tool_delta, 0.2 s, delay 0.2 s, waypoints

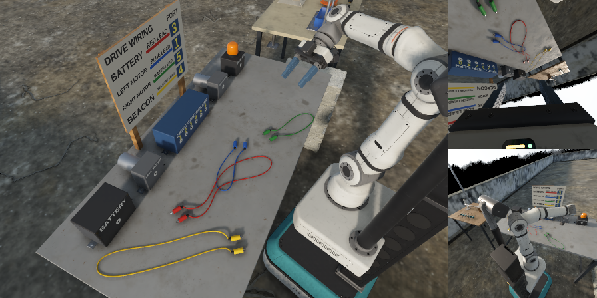R 216 545 750, -62 60 -50, 50 -19 -85, 71. Base. Camera 852, -1 77 64, 100 1 0

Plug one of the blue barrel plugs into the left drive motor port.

R539492547488535503459 B500500500
